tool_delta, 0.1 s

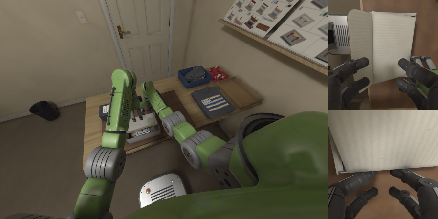R -144 729 506, -16 98 -6, -93 -17 -33, 20, tips 19 -17 147, 18 19 147, -18 17 147, -18 -17 146. L -160 536 357, 0 100 0, -32 0 95, 46, tips 18 31 146, 18 -31 147, -18 -31 146, -18 31 146. Base. Camera 1589, 0 81 59, 100 0 0

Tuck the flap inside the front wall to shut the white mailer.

R500500500500500500499t500500500i500499500m500500500r500501500 L500509504502500500511t500505500i500494501m500494500r500506500 B500500500
